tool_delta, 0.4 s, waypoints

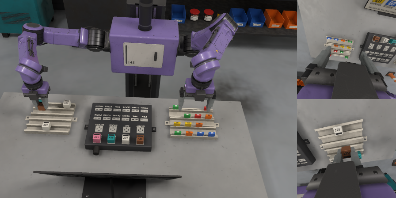R -415 922 789, 0 100 0, -100 0 1, 28. L 208 772 677, 0 100 0, -100 0 3, 94. Base. Camera 1030, 4 74 67, 100 -5 0

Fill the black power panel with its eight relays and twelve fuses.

R517389498501500500473 L500500500 B500500500
